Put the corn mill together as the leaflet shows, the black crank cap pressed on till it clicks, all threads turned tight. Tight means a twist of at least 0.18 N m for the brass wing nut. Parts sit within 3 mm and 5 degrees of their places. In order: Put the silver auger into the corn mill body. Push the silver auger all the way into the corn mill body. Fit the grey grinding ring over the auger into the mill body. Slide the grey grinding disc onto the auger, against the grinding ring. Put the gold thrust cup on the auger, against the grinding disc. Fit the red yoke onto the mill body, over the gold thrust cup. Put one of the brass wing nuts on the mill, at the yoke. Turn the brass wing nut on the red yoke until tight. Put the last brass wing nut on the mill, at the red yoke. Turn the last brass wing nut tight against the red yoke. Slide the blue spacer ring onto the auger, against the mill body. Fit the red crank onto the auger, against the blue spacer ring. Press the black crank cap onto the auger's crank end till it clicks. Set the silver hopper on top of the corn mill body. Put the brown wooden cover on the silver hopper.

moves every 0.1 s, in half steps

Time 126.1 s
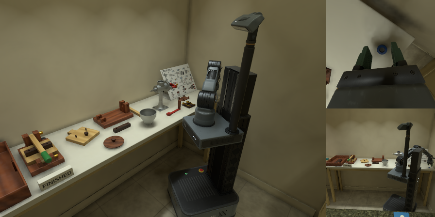C527 R626677694503593536600500492050e599591606

R500516500
R500532500502502500500
R500536500
R498532500
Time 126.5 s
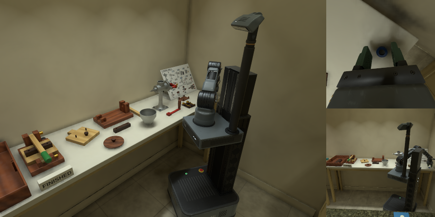C527 R626683694503593536600500491050e599593608

R500524500
R500516500
R500506500
hold
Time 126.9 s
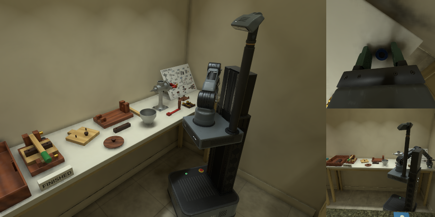C527 R626686694503593537600500491050e600595609

R500504500
hold
R500504500500500500460
R500504500500500500460
R500504500500500500460
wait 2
R500504500500500500460
